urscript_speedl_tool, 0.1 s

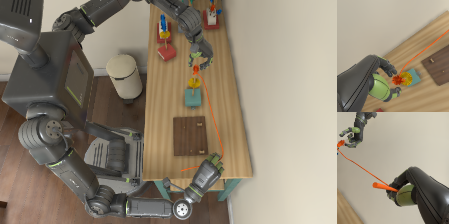R 113 867 277, 58 44 68, 29 -90 34, 0, tips 15 43 124, 23 49 125, 6 48 125, -10 43 56, -22 42 51. L 58 767 642, -35 94 -2, -94 -35 -4, 34, tips 15 -23 125, 23 -71 126, 7 -72 125, -10 -41 66, -21 -39 60. Base. Camera 1056, -7 87 48, 100 8 0

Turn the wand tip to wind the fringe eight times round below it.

speedl(in_tool([-0.002, 0.012, -0.004, 0.00, 0.00, 0.00]), a=5) # right
rq_move(255) # right
set_thumb([0.000, 0.000, 0.000]) # right
set_index([0.000, 0.000, 0.000]) # right
set_middle([0.000, 0.000, 0.000]) # right
set_ring([0.000, 0.000, 0.000]) # right
set_little([0.000, 0.000, 0.000]) # right
speedl(in_tool([0.004, 0.000, -0.004, 0.00, -0.76, 1.86]), a=5) # left
rq_move(166) # left
set_thumb([0.000, 0.000, 0.000]) # left
set_index([0.000, 0.000, 0.000]) # left
set_middle([0.000, 0.000, 0.000]) # left
set_ring([0.000, 0.000, 0.000]) # left
set_little([0.000, 0.000, 0.000]) # left
set_base([0.000, 0.000, 0.00])
